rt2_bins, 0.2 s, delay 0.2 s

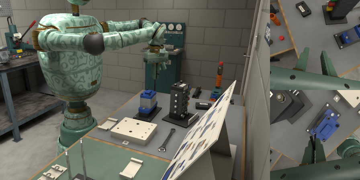R 558 -46 193, 0 0 -100, -63 -78 0, 5. L 516 174 176, 48 -32 -82, -54 -84 0, 30. Base. Camera 908 -999 506, -41 84 -35, 90 43 0

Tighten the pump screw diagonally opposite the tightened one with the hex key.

0 127 128 128 128 129 40 255 128 128 128 128 128 128 186 128 128 128
